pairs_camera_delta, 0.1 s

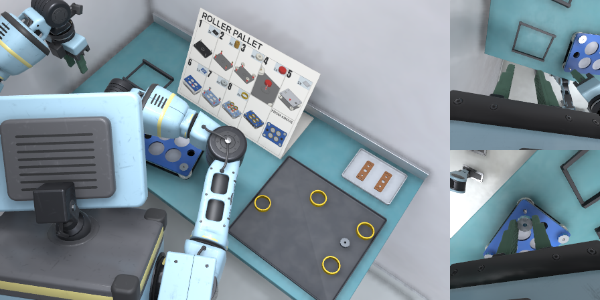R -270 -33 1333, 2 49 87, -42 -79 45, 24. L -414 -238 1273, 2 49 87, 85 46 -28, 35. Base. Camera 1231, -2 -50 -87

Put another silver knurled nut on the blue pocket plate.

R: position x=+0 y=+3 z=+4 rotation rx=+0.0 ry=+0.0 rz=+0.1 grip=-24 | L: position x=+0 y=+0 z=+0
